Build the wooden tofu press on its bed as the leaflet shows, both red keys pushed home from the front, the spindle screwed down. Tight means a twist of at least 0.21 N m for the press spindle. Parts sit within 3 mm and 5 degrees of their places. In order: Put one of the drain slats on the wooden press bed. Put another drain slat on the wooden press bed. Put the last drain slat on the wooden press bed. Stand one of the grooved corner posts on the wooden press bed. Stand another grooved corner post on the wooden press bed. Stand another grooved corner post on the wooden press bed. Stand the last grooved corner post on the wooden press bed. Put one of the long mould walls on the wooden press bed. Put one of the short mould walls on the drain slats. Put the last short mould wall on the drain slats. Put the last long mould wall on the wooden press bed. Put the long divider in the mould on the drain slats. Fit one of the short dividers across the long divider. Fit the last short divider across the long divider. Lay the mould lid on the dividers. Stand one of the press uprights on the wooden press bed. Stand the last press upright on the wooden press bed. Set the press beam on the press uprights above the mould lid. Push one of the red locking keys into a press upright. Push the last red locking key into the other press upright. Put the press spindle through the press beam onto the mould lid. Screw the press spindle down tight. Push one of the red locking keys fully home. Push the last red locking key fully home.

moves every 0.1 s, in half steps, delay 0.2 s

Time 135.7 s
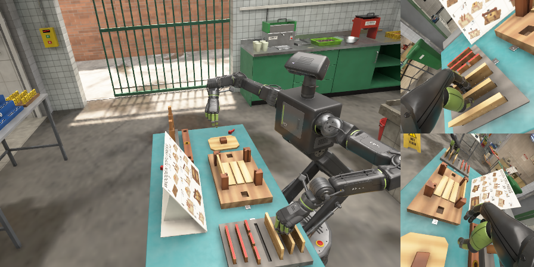C529 R511670585499600500486500401046t515516624i524577625m506577625r490540566l479539559e552638670 L567702422500600500599500513009t515466625i523443626m506443626r490460566l479461560e666643430

Lt502485494i499505497m499505496r500500497l500500497
Lt502479492i498507496m499507495l501500497
Lt502482494r500500497
Li498509497m499509496r500500497l501499497
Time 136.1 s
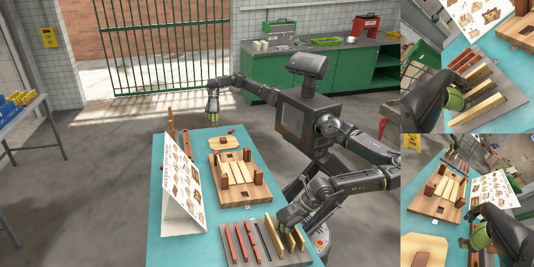C529 R511670585499600500486500401046t515516624i524577625m506577625r490540566l479539559e552638670 L567702422500600500599500513007t515466625i523445626m507445626r490460566l479461560e666643430

L500496503
L499496504r500500497
Lr500500497l500500498
hold
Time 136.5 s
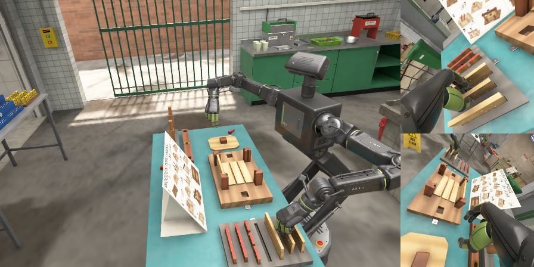C529 R511670585499600500486500401046t515516624i524577625m506577625r490540566l479539559e552638670 L567702422500600500599500513005t515464624i523444625m506444625r490460562l479461556e666643430

L500498500m500508496r500499497l500500498
hold
L500484500
L500456500t502483494r499499499l500499499
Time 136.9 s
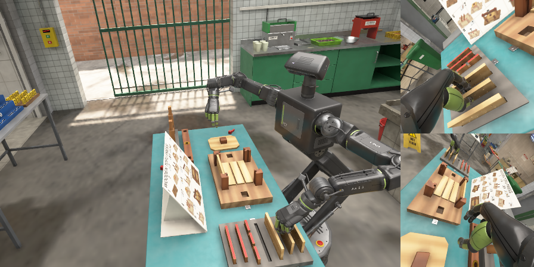C529 R511670585499600500486500401046t515516624i524577625m506577625r490540566l479539559e552638670 L567702423500600500599500513005t515464624i523444626m506444625r491460558l479460553e666643430

L500432503
L499416504
L491418522499512499500r500498499l500499499
L478436552500532500500
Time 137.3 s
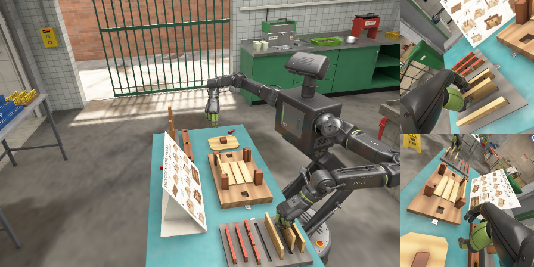C529 R511670585499600500486500401046t515516624i524577625m506577625r490540566l479539559e552638670 L567694423500600500599500513005t515464624i523444626m506444625r490459557l479459552e666642430

L468454578500548500500
L463466590500556500500e434546484
L460470596500558500500e421546486
L460474596501556499500e410542490
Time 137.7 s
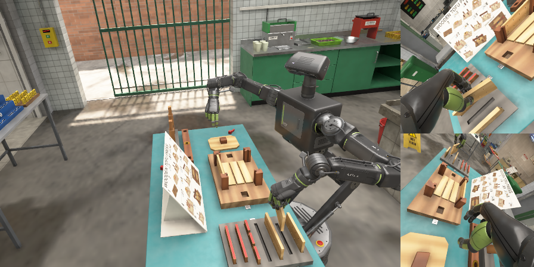C529 R511670585499600500486500401046t515516624i524577625m506577625r490540566l479539559e552638670 L562680435500600499599500487005t515464624i523444626m506444625r490457556l478458551e660647428

L460478596501558499500
L460478596500558500500
L462480597500558500500
L462480594500556500500
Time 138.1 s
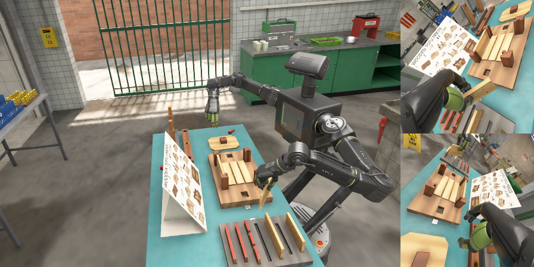C529 R510671585499600500486500401046t515516624i524577625m506577625r490540566l479539559e552638670 L554675456500600499584499446005t515464624i523444626m506444625r490457556l478458551e641657426

L462480597501556501500
L462478597501556501500
L463478593500556500500
L464476591500554500500
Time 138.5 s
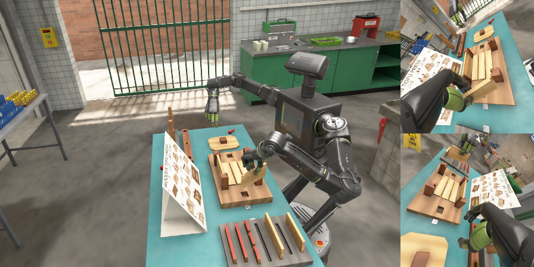C529 R510671585499600500486500401046t515516624i524577625m506577625r490540566l479539559e552638670 L545671476500600499554499416005t515464624i523444626m506444625r490457556l478458551e617661430

L469488580500546500500
L478508558501534501500
L489520533501522501500
L498524511
